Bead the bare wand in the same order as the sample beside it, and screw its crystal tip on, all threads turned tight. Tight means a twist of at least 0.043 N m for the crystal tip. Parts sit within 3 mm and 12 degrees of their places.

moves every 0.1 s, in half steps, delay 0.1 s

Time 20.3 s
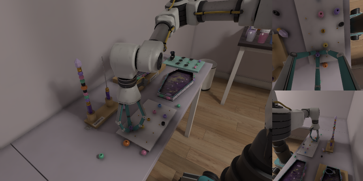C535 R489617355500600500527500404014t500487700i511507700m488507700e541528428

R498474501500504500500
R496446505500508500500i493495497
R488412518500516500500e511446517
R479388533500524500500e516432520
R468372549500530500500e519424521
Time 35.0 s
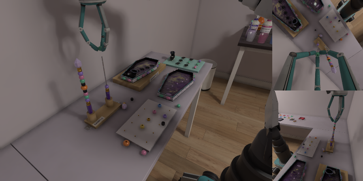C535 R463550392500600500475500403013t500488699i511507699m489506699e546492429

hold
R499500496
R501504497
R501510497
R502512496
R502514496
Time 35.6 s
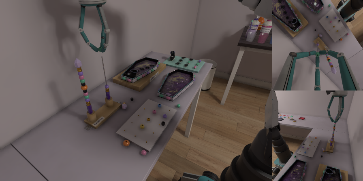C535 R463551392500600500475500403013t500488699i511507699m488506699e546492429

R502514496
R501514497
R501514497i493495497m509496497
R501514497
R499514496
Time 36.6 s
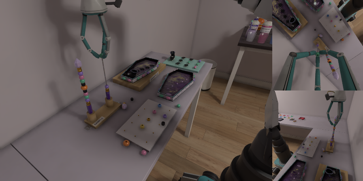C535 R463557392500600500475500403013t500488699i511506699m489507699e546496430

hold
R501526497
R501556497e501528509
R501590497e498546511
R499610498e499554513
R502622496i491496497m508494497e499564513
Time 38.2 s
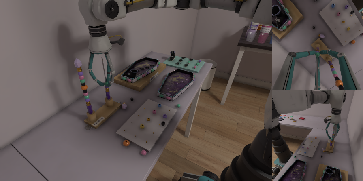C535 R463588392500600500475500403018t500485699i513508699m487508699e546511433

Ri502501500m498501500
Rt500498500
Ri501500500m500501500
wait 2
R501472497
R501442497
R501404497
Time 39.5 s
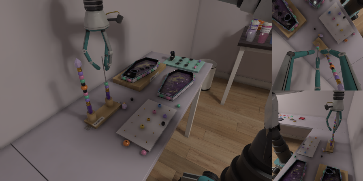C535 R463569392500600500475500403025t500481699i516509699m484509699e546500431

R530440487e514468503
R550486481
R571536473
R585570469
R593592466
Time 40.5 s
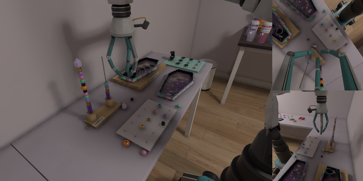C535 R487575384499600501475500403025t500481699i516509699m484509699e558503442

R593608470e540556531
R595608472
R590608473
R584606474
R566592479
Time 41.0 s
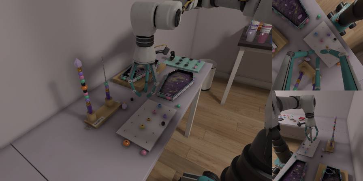C535 R505597379500600500475500403025t500481699i516509699m484509699e565514447

R545574484
R525546490
hold
hold
hold
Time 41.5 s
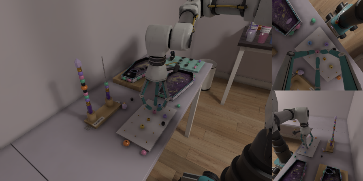C535 R514611377500600500475500403025t500481699i516509699m484509699e568523449

hold
R499514498
R500528500
R500536500
R499532498
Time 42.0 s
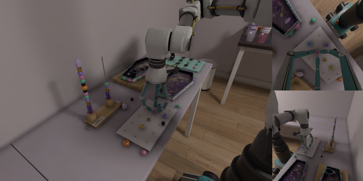C535 R514613377500600500475500403025t500481699i516509699m484509699e568524449

R501520497500500500500
R501510497
hold
Rt500502500i498499500m502499500
Rt500504500i496498500m504497500
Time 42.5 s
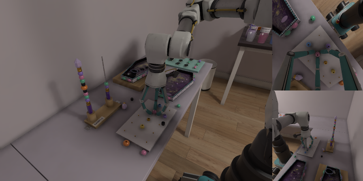C535 R514617377500600500475500403025t500481699i516509699m484509699e568527449

hold
Rt500504500i496498500m504497500
Rt500504500i496497500m504498500
Rt500504500i496497500m505498500
Rt500501500i497498499m503498499
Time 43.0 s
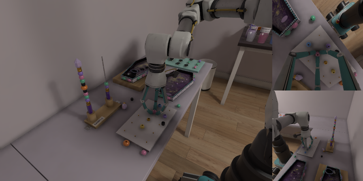C535 R514617377500600500475500403014t500486699i512507700m488506700e568527449

Rt500505498i492495496m508495496
Rt500506498i491495496m509495496
R501490497
R499478498t500506498
R492448498
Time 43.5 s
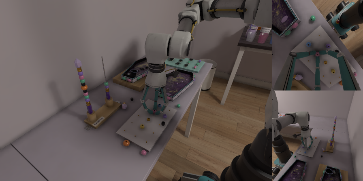C535 R514617377500600500475500403012t500487699i511507699m489506699e568527449

R480422499e497450502
R460396501e484430494
R440382504
R424374508
R416372509
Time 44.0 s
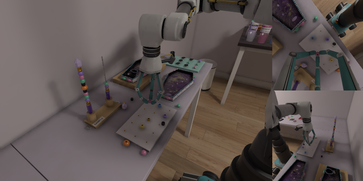C535 R508600378500600500475500403012t500487699i511507699m489506699e566518448

R410374510
R407376512
R404380519
R403384525e460442462
R402388530
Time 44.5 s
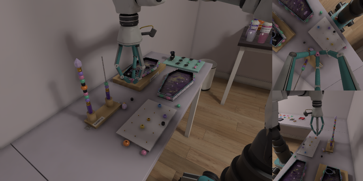C535 R490576381500600500475500403012t500487699i511507699m489506699e559505442

R398392535i493495497m507494497
R397394541
R400402541
R415416536
R436436527
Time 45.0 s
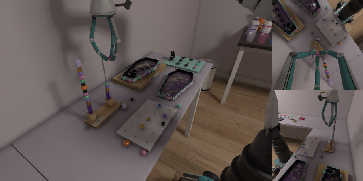C535 R470556389501600499475500403012t500487699i511506699m489505699e550495434

R461460517
R481478508e489490488
Re497492495
hold
hold
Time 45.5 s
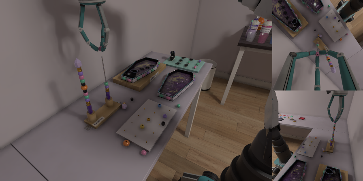C535 R463550392500600500475500403012t500487699i511506699m489505699e546492429

hold
hold
R501502497
R501508497i494494497m508496497
R501512497
R501514497
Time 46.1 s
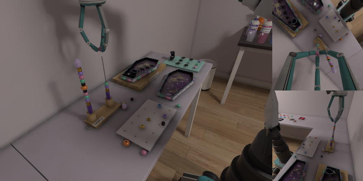C535 R463550392500600500475500403013t500487699i511506699m489506699e546492429

R499514496
R499514496
R499514496
R501514497
R501514497i492496497m507495497
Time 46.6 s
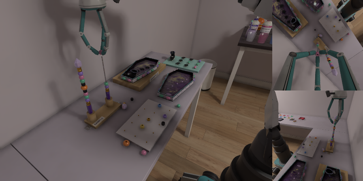C535 R463554392500600500475500403013t500487699i511506699m490506699e546494429

R501514497
R501514497
R501512497
hold
R502504496
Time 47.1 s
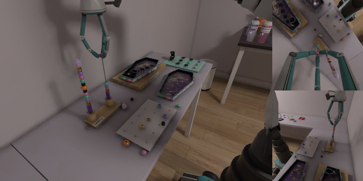C535 R463557392500600500475500403012t500487699i511506699m489506699e546495430

hold
hold
hold
R501520497
R501546497
R501580497e501540512
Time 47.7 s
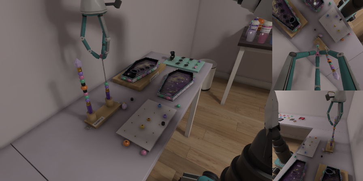C535 R463557392500600500475500403012t500487699i511506699m489506699e546496430

R501600497e498548511
R501608497
R502606496
R501588497
R501564497t500505498i495496498m505496498
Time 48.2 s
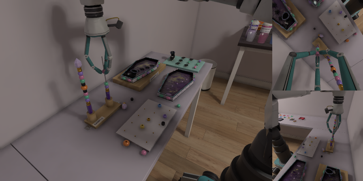C535 R463576392500600500475500403012t500487699i511506699m489506699e546505432

R501538497t500502499i498499499m502499499
Rt500499500i501500500m499500500
Rt500499500i501501500m499501500
R501500497t500498500i502501500m499501500
Rt500497500i502501500m498501500
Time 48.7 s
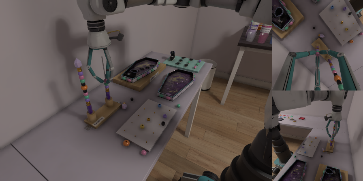C535 R463585392500600500475500403015t500486699i512507699m488506699e545510433

Rt500496500i503502500m497501500
Rt500498500m497502500
Rt500499500i502501500
hold
Rm499501500
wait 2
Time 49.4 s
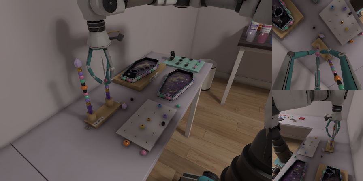C535 R463585392500600500475500403024t500482699i516509699m484509699e545510433

R501470497
R501440497
R501400497e503448493
R502376496t500499500e502434489
R501362497t500503499i494497498m506497498
R502366496t500501500i499500500m501499500
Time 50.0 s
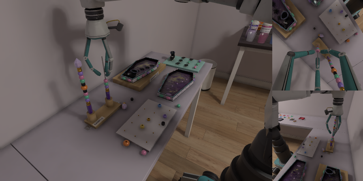C535 R463573392500600500475500403025t500482699i516509699m484509700e546503432

R512396492500498500500t500503500i496498499m504497499
R525436483500494500500t500499501i503501501m498501501
R549486469500486500500
R571530459502478499500e530510530
R589564449500470500500e537528540
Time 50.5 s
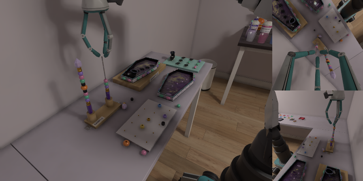C535 R466555390500600500478500402021t500483699i514508699m486508699e548495431

R598584445499464498500e538538542
R602592443499462498500
R602596443499462498500
R602596440500462500500
R602598440500462500500
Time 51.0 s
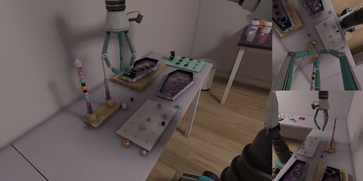C535 R484570381500600500500500400022t500483699i515509699m485508699e555501439

R602598440499462498500
R600596441499462498500e517552518
R600596441499462498500e515552514
R599596443500464500500
R597598444500466500500
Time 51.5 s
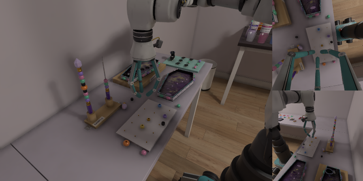C535 R504590370500600500526500403022t500483699i515509699m485508699e558512443

R592598447500470500500
R573588458
R552570470499488498500
R528544481
hold
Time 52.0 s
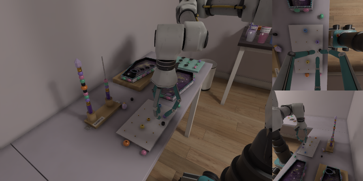C535 R519607362500600500542500409022t500483699i515509699m485508699e558524443

R504508495500500500500
hold
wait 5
R500498500
hold
hold
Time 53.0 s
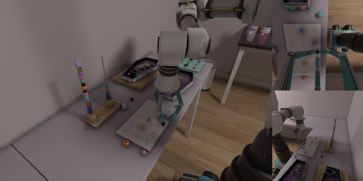C535 R521611360500600500543500410022t500483699i515509699m485508699e558526443

hold
hold
R499514496
R499528496
R501536494
R501534494
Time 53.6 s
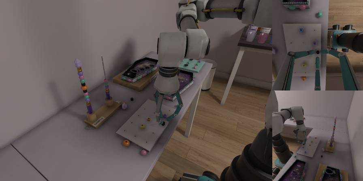C535 R521613360500600500543500410022t500483699i515509699m485508699e558527443

R502522496
hold
hold
Rt500503500i498499500m502499500
Rt500505500i496498500m504498500
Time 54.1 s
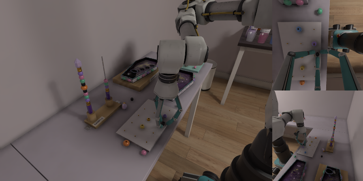C535 R521617360500600500543500410022t500483699i515509699m485508699e558530442

Rt500505500
Rt500505500i496498500m504498500
Rt500504500i496498500m504498500
Rt500501500
Rt500503498i496497498m505497498
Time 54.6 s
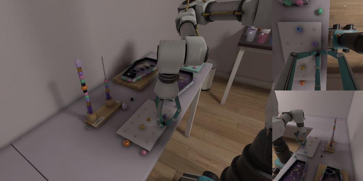C535 R521617360500600500543500410012t500489700i511507700m489506700e558530442

Rt500507497i491495496m509495496
R499496498i492495496
R494476502500502500500
R485450506500506500500i492495497
R464420518500514500500
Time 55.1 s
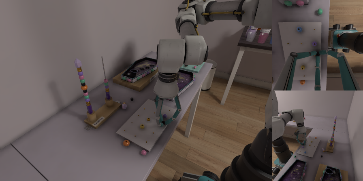C535 R521616360500600500543500410010t500490699i511506699m490506699e558530442

R441402530500522500500
R422392541500528500500e504422507
R409390547500532500500
R404390548500534500500
R403392549502534499500
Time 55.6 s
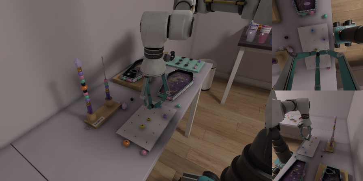C535 R508597367500600500528500404010t500490699i511506699m490506699e559518443

R402392552502534499500
R401392553503532501500
R401392553501534502500
R402394552501534502500e479446476
R402394552501534502500e476448472
